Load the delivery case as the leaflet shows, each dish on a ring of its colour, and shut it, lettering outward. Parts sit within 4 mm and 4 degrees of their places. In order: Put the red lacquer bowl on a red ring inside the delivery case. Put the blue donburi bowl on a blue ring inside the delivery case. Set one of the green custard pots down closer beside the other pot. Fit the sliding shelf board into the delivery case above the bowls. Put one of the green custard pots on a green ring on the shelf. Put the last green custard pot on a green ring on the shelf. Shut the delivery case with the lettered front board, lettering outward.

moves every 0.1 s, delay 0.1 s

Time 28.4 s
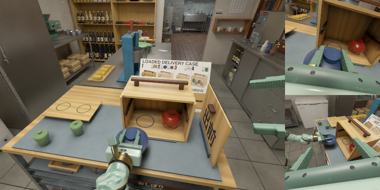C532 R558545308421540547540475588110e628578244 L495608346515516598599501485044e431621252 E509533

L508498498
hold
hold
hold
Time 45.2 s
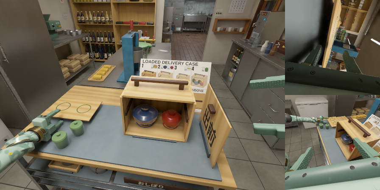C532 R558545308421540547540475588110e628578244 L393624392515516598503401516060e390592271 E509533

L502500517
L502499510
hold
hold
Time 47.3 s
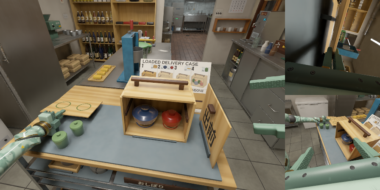C532 R558545308421540547540475588110e628578244 L394624398515515598503401515006e395594275 E509533

Le505507499
L499500500e506507499
L499494499e499501497
L499484498500500500500e489493494
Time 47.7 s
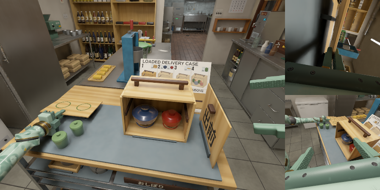C532 R558545308421540547540475588110e628578244 L394622397515516597503401516006e396596274 E509533

L499472491504500500500e484495485
L499463481509500498500e487505474
L501467468510500498500e488511462
L503477456508501499500e486510453
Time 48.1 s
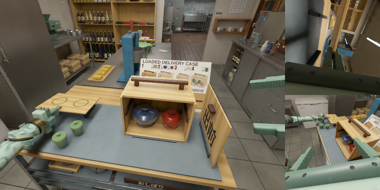C532 R558545308421540547540475588110e628578244 L394611390515508599501400508006e390596264 E509533

L506487448
L508493445
L509495445
L508496445
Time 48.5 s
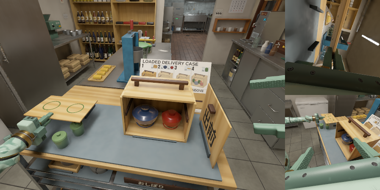C532 R558545308421540547540475588110e628578244 L397608368516505599502400505006e383597242 E509533

L510496445502501499500
L514496446
L521496449
L529496452
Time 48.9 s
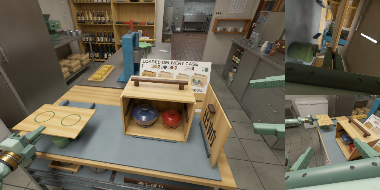C532 R558545308421540547540475588110e628578244 L403607346517504598501400504006e385597220 E509533

L537497460
L544498468502501500500
L550499476
L553498483
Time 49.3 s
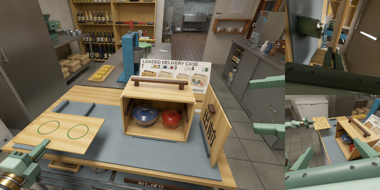C532 R558545308421540547540475588110e628578244 L421606332517503598501400502006e393599208 E509533

L554498488
L555499490501502500500e514514506
L555499491e517517508
L556499491
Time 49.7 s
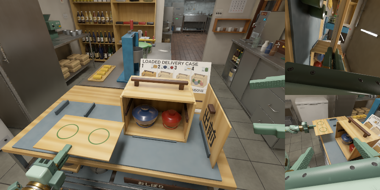C532 R558545308421540547540475588110e628578244 L444606328518502598502400502006e399605210 E509533

L555499492501502499500
L556499492
L555499491
L556499491
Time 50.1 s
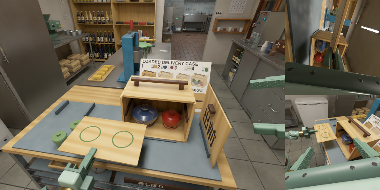C532 R558545308422540547540475588110e628578244 L470606324519501598501400501006e414614212 E509533

L556499491
L555499491501502500500
L554500491e541508502
L552500492e532507509
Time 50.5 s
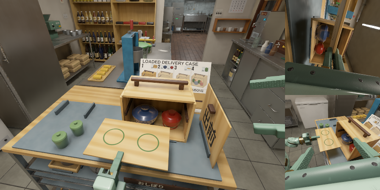C532 R558545308421540547540475588110e628578244 L490606321520501598501400500006e433619212 E509533

L542500496500501499500e523506515
L529499503
L515500506
hold
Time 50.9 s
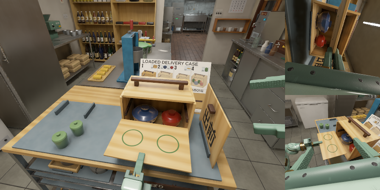C532 R558545308421540547540475588110e628578244 L503606321521501598501400501006e441621217 E509533

hold
hold
L499499500501500500500
hold
hold
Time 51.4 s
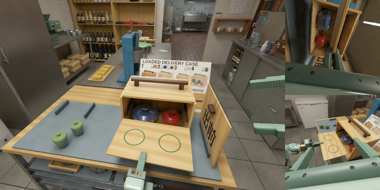C532 R558545308421540547540475588110e628578244 L503606321521500598501400500006e441621217 E509533

L501501502
L501502504501501500500
L501502505
L501500505
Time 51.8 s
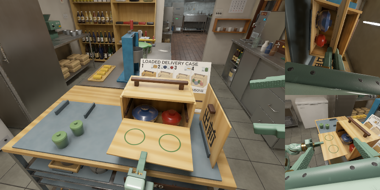C532 R558545308421540547540475588110e628578244 L503607322522500598501400500006e441621219 E509533

L502499505501500499500
L501499505
L499500505
L498499505
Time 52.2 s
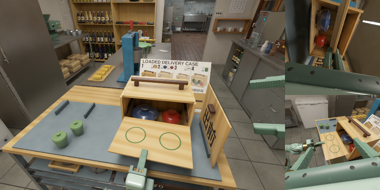C532 R558545308421540547540475588110e628578244 L504607325522499598500400499006e442622221 E509533

L498499505
L498499506
L499499506
L500499506
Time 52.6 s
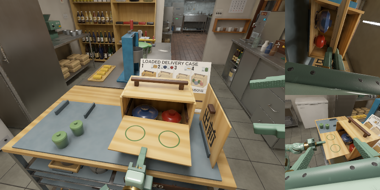C532 R558545308421540547540475588110e628578244 L503607327523499597500400499006e441622223 E509533

L501499505
L501499505500498500500
L502499505
L502499505501498500500
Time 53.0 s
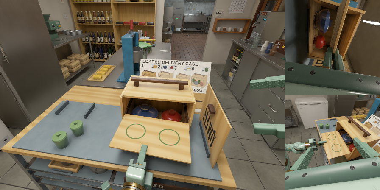C532 R558545308421540547540475588110e628578244 L504607329522500598500400499006e443623225 E509533

L502499505501498500500
L502499505
L502499505500499500500
L502499505500499500500
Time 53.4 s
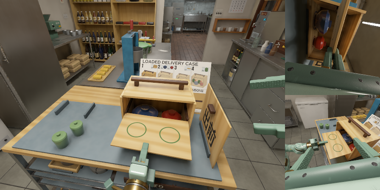C532 R558545308421540547540475588110e628578244 L505607331520499598501400499006e446623226 E509533

L502499505500498500500
L502499504
hold
L500499501
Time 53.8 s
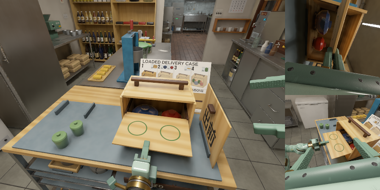C532 R558545308421540547540475588110e628578244 L506607333518500598501400499006e448623227 E509533

hold
hold
L502499504e500501507
L504499510501499499500e502501515
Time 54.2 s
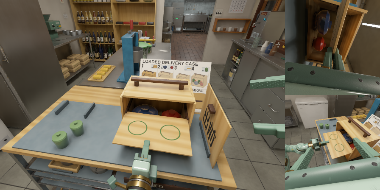C532 R558545308421540547540475588110e628578244 L507607334518500598501400499006e448623228 E509533

L505500518e503501523
L506500524500499500500e506500526
L506499531500499500500e510499530
L507499536e511497532
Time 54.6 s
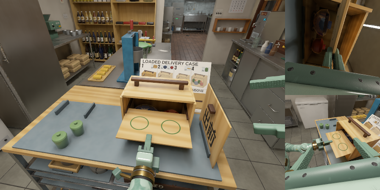C532 R558545308421540547540475588110e628578244 L509607344516499599501400499006e451623239 E509533

L507499539
L507500538
L507500538
L507500538
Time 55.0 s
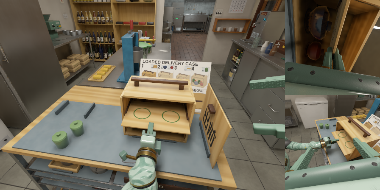C532 R558545308422540547540475588110e628578244 L512607360516499599500400499006e456621253 E509533

L506500534
L504500528
L503500520
L503500514
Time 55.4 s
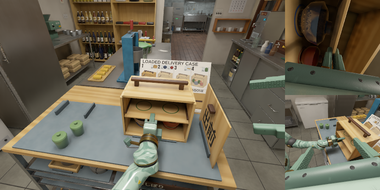C532 R558545308421540547540475588110e628578244 L514607373516499599500400499006e459617263 E509533

L501500507
hold
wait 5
L500500500500500500540
L500500500500500500540
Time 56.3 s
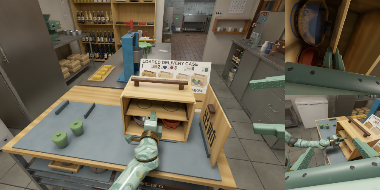C532 R558545308421540547540475588110e628578244 L514607375516499599500400499006e460616264 E509533

L500500500500500500540
L500498500500500500529
L500498499
hold
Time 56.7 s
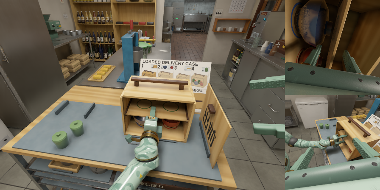C532 R558545308421540547540475588110e628578244 L514607375516500599501400500064e460616264 E509533

L499500499
L498500491
L496500479501500500500
L493500465
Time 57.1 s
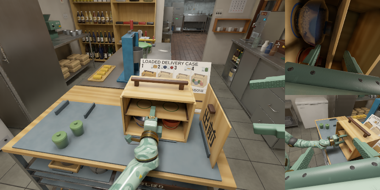C532 R558545308421540547540475588110e628578244 L514607372516500599500400500064e459618261 E509533

L489499456501500501500
L479501460500501507500
L466503472501501514500
L458504483501502518500
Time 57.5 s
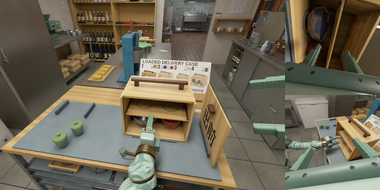C532 R558545308421540547540475588110e628578244 L507607357517500599507400499064e448622248 E509533

L456505490501503519500
L456505493501503519500
L457505493501502519500
L457505493501502519500
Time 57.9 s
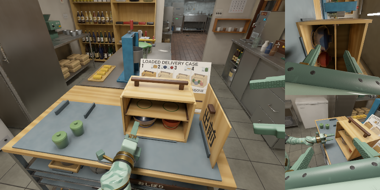C532 R558545308421540547540475588110e628578244 L487610352520505598537407497064e426621247 E509533

L457505493501502519500
L456505493501502520500
L456505493501502520500
L456505493501502519500e449472498
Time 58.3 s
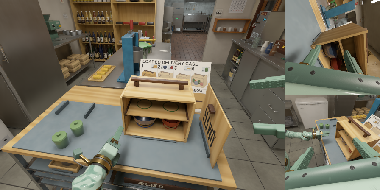C532 R558545308421540547540475588110e628578244 L471612349521509597558419495064e405614245 E509533

L457506493501502519500e452469497
L457506493501502519500e457466495
L457505493500502519500e461465493
L456505492500502519500e464463493
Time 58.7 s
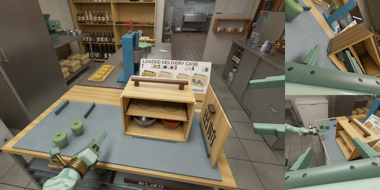C532 R558545308421540547540475588110e628578244 L453614346521513597578438492064e386600243 E509533

L456506492501502519500e467461493
L456506493501502519500e470459494
L456506493501502519500
L457505493501502519500
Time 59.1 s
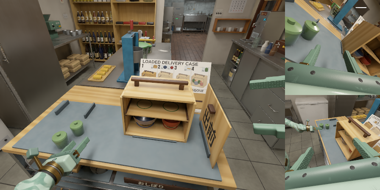C532 R558545308421540547540475588110e628578244 L435616343520518596592461488064e373583241 E509533

L456505493501502519500
L457506493500502519500
L458506493500501518500
L466504495501501514500
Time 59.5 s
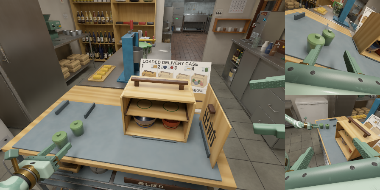C532 R558545308421540547540475588110e628578244 L417618340518523596598488484064e366564242 E509533

L475503496501501510500
L485501498501500506500e498484509
Le499493504
hold
